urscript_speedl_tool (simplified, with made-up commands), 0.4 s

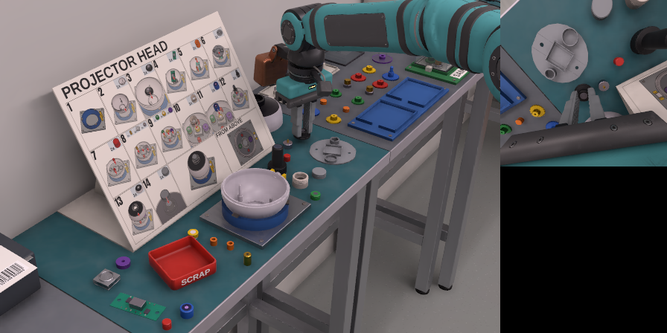R 113 771 1329, 0 100 0, -81 0 -58, 18. Camera 803, 0 55 84, 100 -1 0

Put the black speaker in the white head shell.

speedl(in_tool([0.098, -0.012, -0.060, -0.01, 0.01, -0.01]), a=5)
rq_move(255)
